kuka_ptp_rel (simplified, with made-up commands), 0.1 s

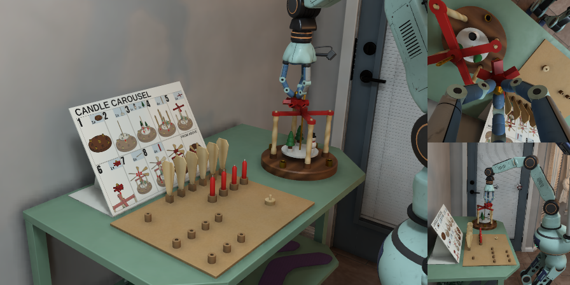R joints 27 19 88 4 66 -122, 452 -229 1088, 0 0 -100, -6 100 0, 10, tips 0 -14 146, 11 6 146, -11 6 146. Torso joints 277. Base. Camera -200 1002 1436, 58 -74 -35, -79 -62 2

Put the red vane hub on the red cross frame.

PTP_REL {A1 1.91, A2 2.49, A3 -6.16, A4 0.31, A5 3.94, A6 -2.11}
GRIP(0.0)
